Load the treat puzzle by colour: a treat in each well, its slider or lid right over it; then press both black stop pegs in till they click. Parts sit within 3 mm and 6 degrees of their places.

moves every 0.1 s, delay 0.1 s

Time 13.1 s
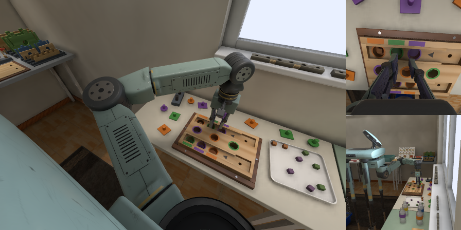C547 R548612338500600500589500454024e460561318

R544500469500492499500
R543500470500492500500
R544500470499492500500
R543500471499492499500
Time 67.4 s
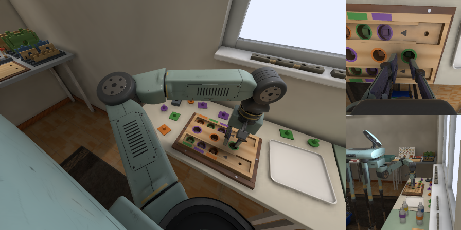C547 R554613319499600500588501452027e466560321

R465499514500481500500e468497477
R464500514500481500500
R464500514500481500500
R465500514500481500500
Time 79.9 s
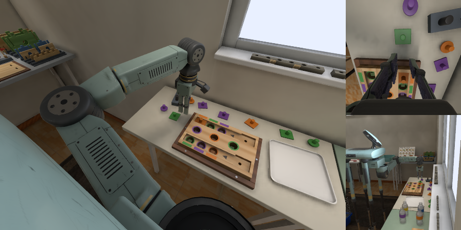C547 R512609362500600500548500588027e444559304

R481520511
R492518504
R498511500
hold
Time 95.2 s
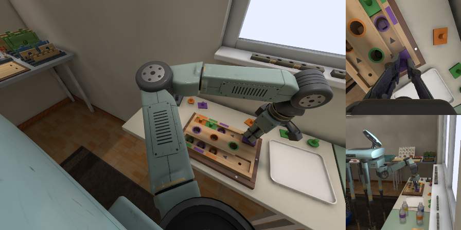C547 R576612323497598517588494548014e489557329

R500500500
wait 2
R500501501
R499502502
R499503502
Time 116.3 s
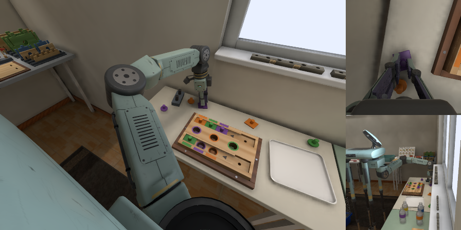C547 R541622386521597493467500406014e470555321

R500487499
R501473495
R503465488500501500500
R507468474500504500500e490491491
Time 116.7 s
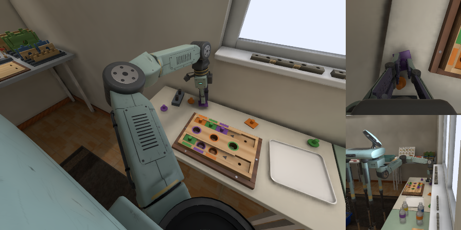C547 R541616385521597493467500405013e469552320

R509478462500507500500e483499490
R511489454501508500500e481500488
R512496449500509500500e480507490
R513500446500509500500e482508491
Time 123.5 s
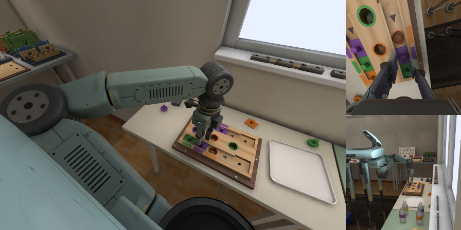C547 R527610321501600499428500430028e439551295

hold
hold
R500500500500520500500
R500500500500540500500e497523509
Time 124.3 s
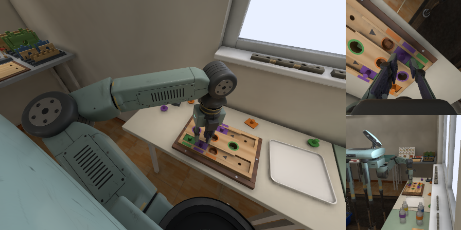C547 R527610321500600500400500498028e440558299

R500501500500548500500e500510504
R500501500500549500500e500503501
R500500500500548500500e500503501
R500500500500548500500e500498499
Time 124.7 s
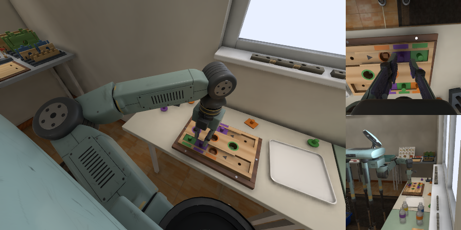C547 R527610321500600500418500557027e440563301

R500500500500549500500
R500500500500549500500e500497499
R501500500500549500500e500498500
R500499500500548500500e499498499
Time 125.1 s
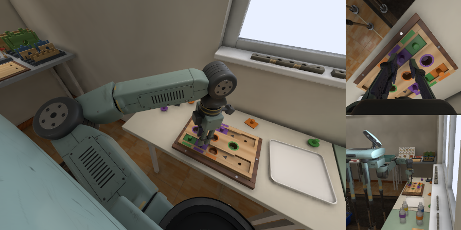C547 R527610321500600500485500599028e440563301

R500500500500548500500e498500499
R500500500500549500500e499501500
R500500500500548500500e500498499
R500500500500546500500
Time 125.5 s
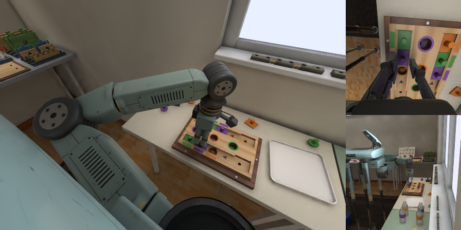C547 R527610321500600500554500584027e440563301

R500500500500529500500
hold
R500500500500501500500
hold
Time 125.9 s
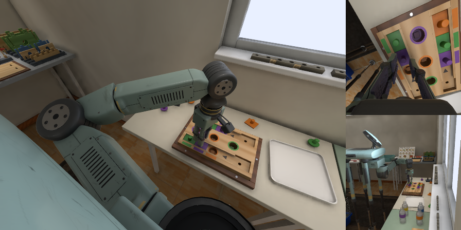C547 R527610321500600500580500560027e440565302

R501499501500500500500
R510493505501503501500
R521488510501507501500
R535491517502512501500
R546497522503515501500
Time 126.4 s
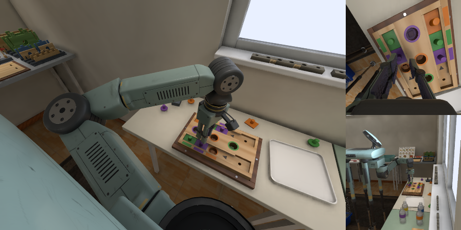C547 R530608322499600501582500558028e445563306

R551500525503517502500
R553501525503518502500
R552501525504518501500
R552500525504517500500
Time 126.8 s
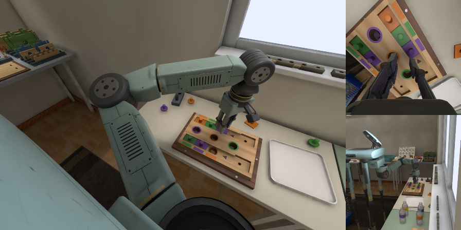C547 R552606333497600505594501535028e465559321

R551500525504517500500
R552500525504518500500
R550500524504517499500
R547502523505517499500
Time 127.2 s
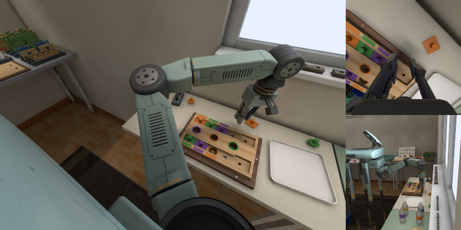C547 R575606343498599510600501509028e487559329

R541510520504515499500
R532518516503511499500
R519523510502506499500
R508523505
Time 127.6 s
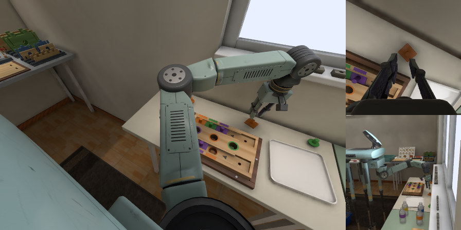C547 R593610351501599514599501488028e503561332

R502516502
hold
hold
hold
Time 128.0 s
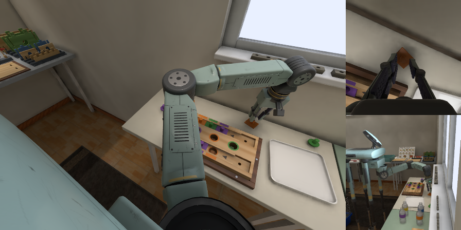C547 R595617352502599515599500486028e504564332

R500509501
R500517502
R500516501
R500507500500500500480
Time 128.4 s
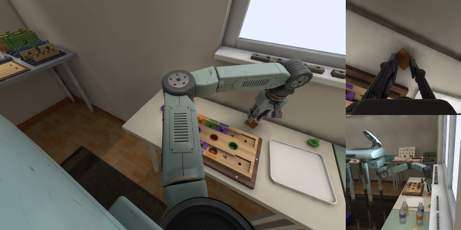C547 R595620353502599515599500486028e504566333

R500502500
R500501500
hold
hold
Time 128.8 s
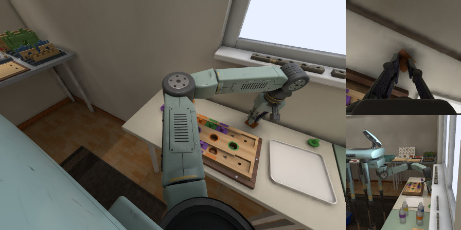C547 R595622353502599515599500486015e504567333

hold
R500495500
R500487499
R497474496
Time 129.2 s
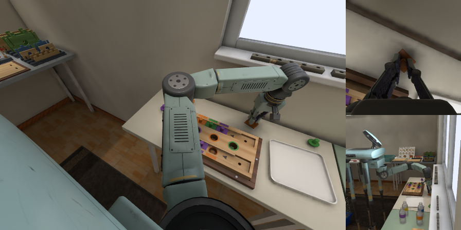C547 R595622353502599515599500486014e504566333

R493465489500499500500
R486468477501496499500
R480478466501492499500
R476489460500491499500
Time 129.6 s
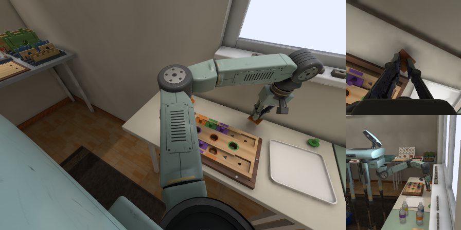C547 R592609347503599517599499489014e501560331

R473496456500491500500
R472500455500491500500
R472501454500490499500
R472501454500491499500
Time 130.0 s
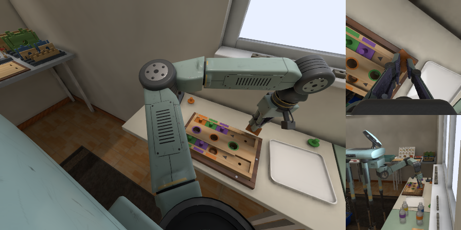C547 R580606329502598519600498502014e490555328

R473501455501491500500
R472500454501491500500
R473501456500491500500
R479507465500493500500
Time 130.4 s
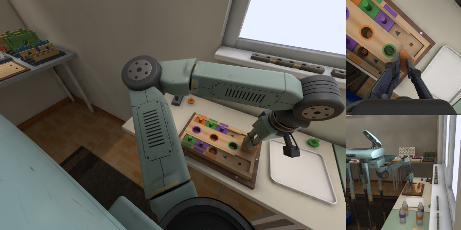C547 R568606310501598521599496515014e481551325

R487512477499495500500
R494513488
R498511496
R500506500500500500500
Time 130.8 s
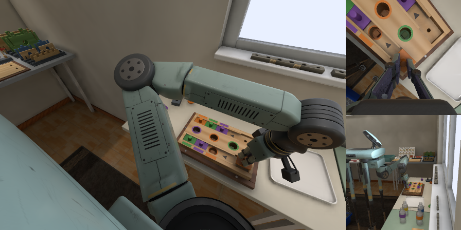C547 R561610299500598521597495523014e479550324

R500503500
hold
hold
R499500501500501500500
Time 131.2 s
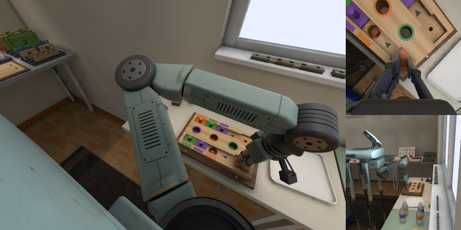C547 R561612299500598521597495523014e479551324

R499501502
R499503502
R500504501
R500503499
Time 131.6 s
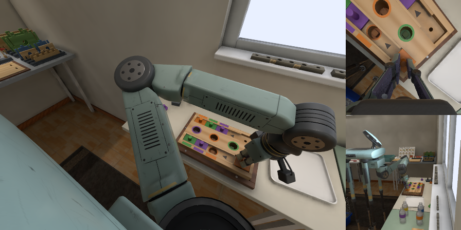C547 R561613300500598521597495522014e479552324

R499502498499500501500
R500502499496500502500
R501503501494500503500
R500505501
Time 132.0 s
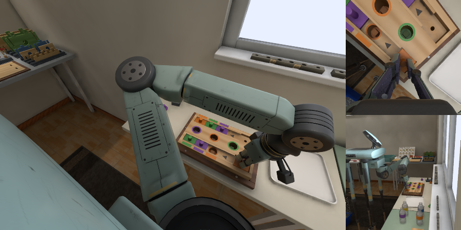C547 R561614299498598519597497522014e479552324

R500505501499500501500
R500504500
R500503501
R497502502
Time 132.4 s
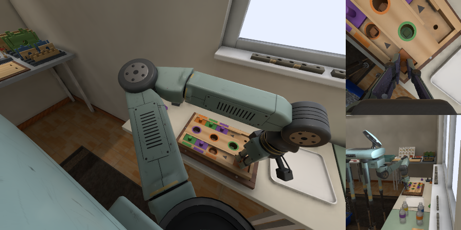C547 R561615300496599515597500522014e480554325

R495501503
R496501503
hold
R499501501
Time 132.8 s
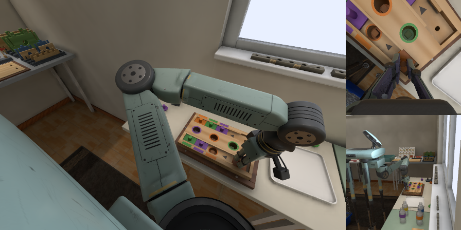C547 R560616301496599515598500522014e478554325

hold
R497501501
R487501508
R475500515
R467500520
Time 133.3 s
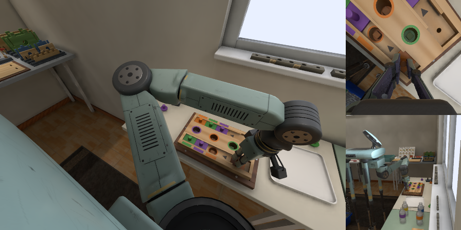C547 R557616302496599516598500522014e474555324

R465500521
R470499517
R477499513500500501500
R484500510
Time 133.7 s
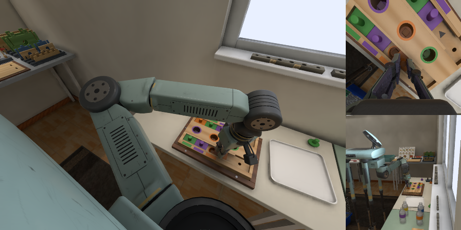C547 R544616311497599515598500522014e456560315

R489500507
R494500503
hold
hold
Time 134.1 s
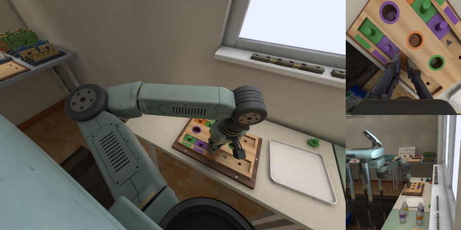C547 R539616314497599515598500522014e451562311

R499500501500500500510
R499500501500500500509
hold
hold
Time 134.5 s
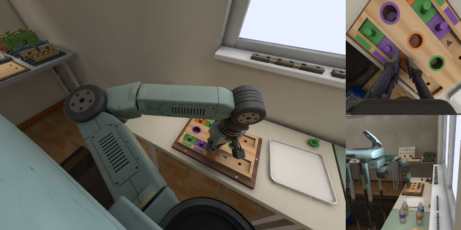C547 R538616314497599515598500522021e450563311

hold
hold
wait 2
R501492500500500500505
R500485501
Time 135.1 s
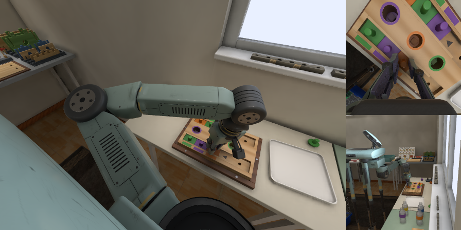C547 R538616314496599515598500522023e451562311

R494481507500498500500e496487492
R487483515499496500500e490482484
R479490527498494500500e483489480
R472497536498492499500
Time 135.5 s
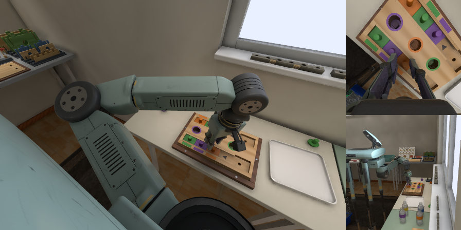C547 R536609317496599514597500525028e448557308

R468500541497490499500
R468500540497490499500
R467501541498491499500
R467500542499491499500
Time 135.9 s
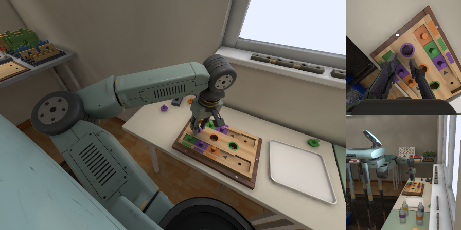C547 R523608334496600509593501537028e441560301

R468500541498490499500
R468500541498490499500
R468501540498491499500e500489496
R469500540499491499500e503486499
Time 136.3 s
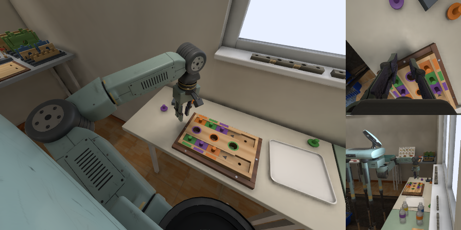C547 R509608352497600505586500550028e438563299

R468499542499490499500e505493504
R470501540499490499500e506501508
R471507537499491499500
R476512531499492499500
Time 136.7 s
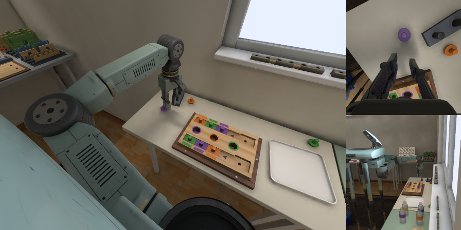C547 R496608370499600501578500562028e440560300

R486517519
R495519509
R499514503501500500500
hold
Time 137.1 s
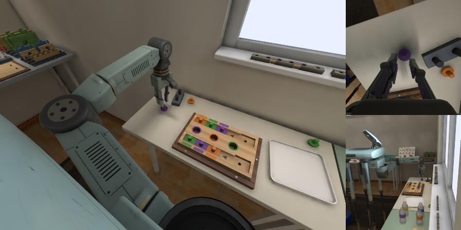C547 R489615379500600499573501568028e442564303

hold
hold
R501506500
R501511501
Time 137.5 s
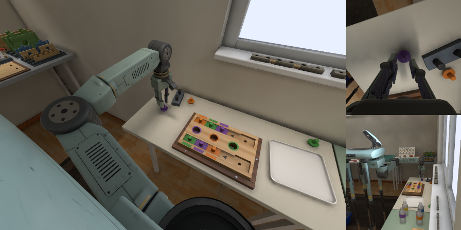C547 R489616379500600500573500568028e441565303

R501513501
R501512500
R500508500
R500504500500500500480
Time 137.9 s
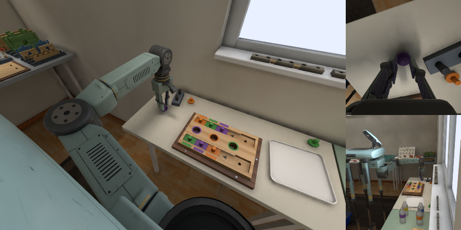C547 R489621379500600500574500568028e441567303

R500502500
R500502500
hold
hold
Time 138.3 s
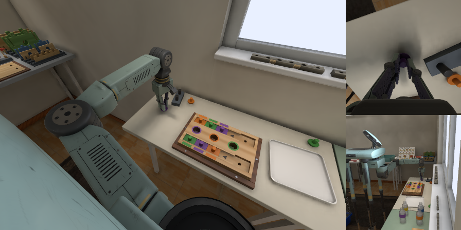C547 R489622379500600500574500568014e441568303

hold
R500494500
R501487499
R504474496
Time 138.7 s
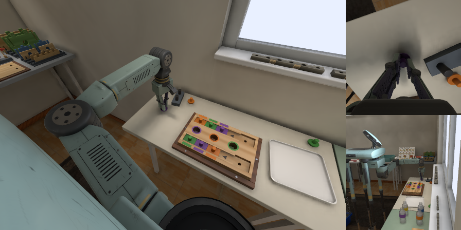C547 R489622379500600500574500568013e441567303

R509464490
R519468479
R530478468
R535490462
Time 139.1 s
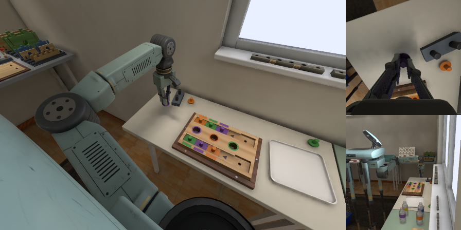C547 R494609375500600500573500568013e441561302

R537497460
R537500460
R538501459
R537500460
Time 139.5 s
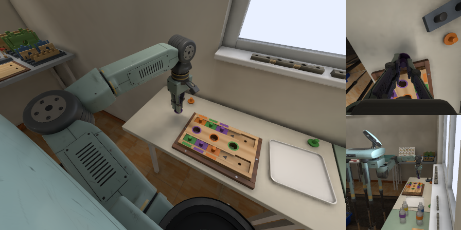C547 R509606357500600501574500568013e440557299

R536501461
R529506469
R521512478
R511514489
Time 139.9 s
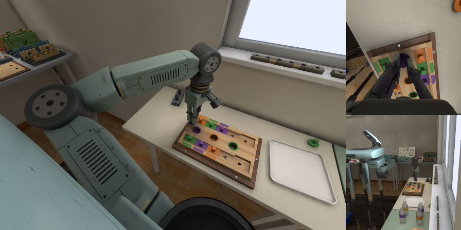C547 R523607341499600501574500568013e442555301

R503512496
hold
R500502500
hold
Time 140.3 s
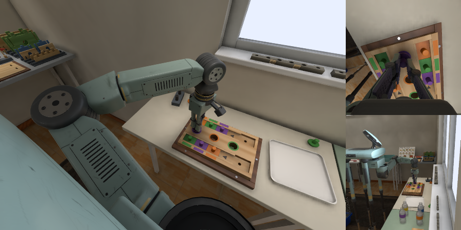C547 R526612338500600500574500568013e443557302

hold
R500503500
R500507500
R500508500
R500507500
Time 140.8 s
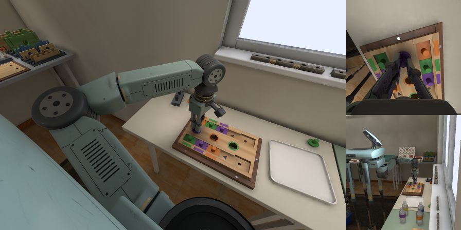C547 R526614338500600500574500568013e443558302

hold
hold
R500501500500500500510
R500501500500500500509
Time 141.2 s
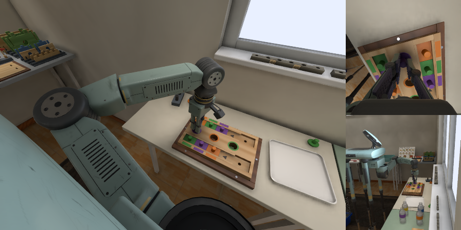C547 R526615338500600500574500568013e443558302

hold
hold
R500500500
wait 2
R500491500500500500505
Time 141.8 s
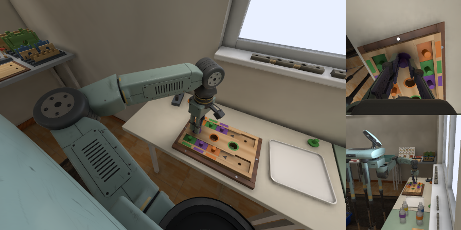C547 R526615338500600500574500568022e443558302

R500482501
R500475507
R500474516
R500483531
